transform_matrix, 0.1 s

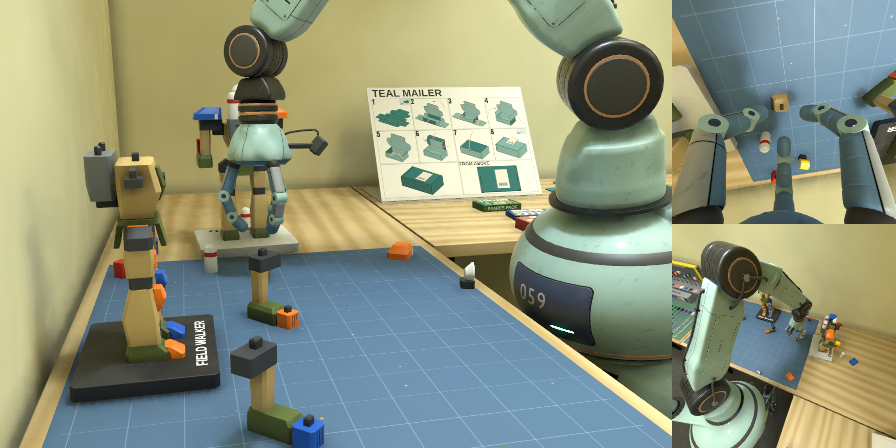R 367 -275 867, 2 7 -100, 80 60 6, 42, tips 0 -29 147, 26 14 146, -25 14 147. Base. Camera 719 646 1099, -45 -86 -23, -89 46 0
matrix: -0.606 0.795 0.023 0.367 0.794 0.603 0.074 -0.275 0.045 0.063 -0.997 0.867; gripper: 0.042; thumb: 0.000 -0.029 0.147; index: 0.026 0.014 0.146; middle: -0.025 0.014 0.147
base: 0.000 0.000 0.000

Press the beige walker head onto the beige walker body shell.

matrix: -0.604 0.796 0.022 0.365 0.796 0.602 0.068 -0.277 0.041 0.059 -0.997 0.851; middle: -0.025 0.015 0.147
